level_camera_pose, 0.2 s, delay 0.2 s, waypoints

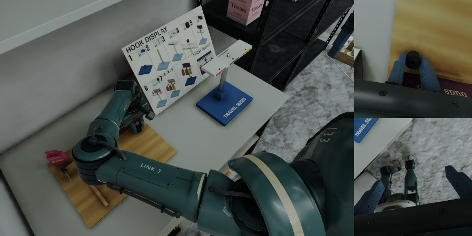R 467 380 501, 0 100 0, 96 0 28, 110. L -168 722 478, 1 100 -1, -72 0 -69, 26. Base. Camera 756, -2 81 58, 100 2 0
R617595375500600500596500528110 L458681370501600499428500431026 B500500500

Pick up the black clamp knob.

L462662365500600499428499431000
